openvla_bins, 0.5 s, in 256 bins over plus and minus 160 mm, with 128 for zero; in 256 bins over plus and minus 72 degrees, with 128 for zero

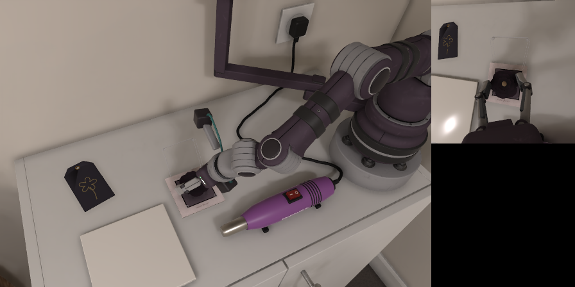R -40 65 620, -44 24 87, 69 -53 49, 50. Camera 555, 4 -65 -76

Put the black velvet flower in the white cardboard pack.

128 128 128 128 128 128 113
